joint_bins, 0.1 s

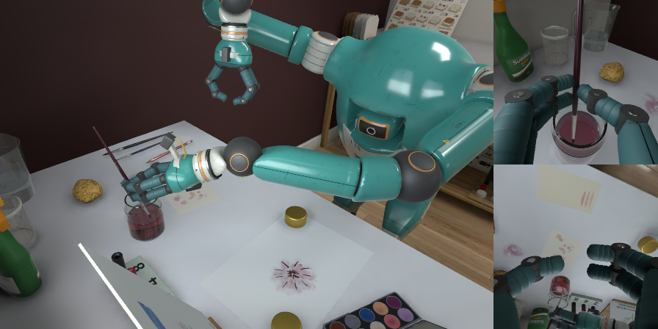R joints 126 85 -63 116 109 -98 -51, 464 -223 211, 12 5 -99, -42 91 0, 22, tips 0 -20 130, 12 19 130, -12 19 131. L joints 108 24 -59 58 -121 26 -77, 760 -174 132, 62 -70 -35, -75 -66 0, 2, tips 0 10 145, 12 -9 147, -12 -9 146. Torso joints 314. Base. Camera 966 380 536, -57 -62 -54, -74 67 1

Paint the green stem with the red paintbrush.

128 127 128 128 128 128 129 45 128 128 128 128 128 128 128 128 128 132 127 129 127 129 131 129 0 128 128 128 128 128 128 128 128 128 128 128 128 128
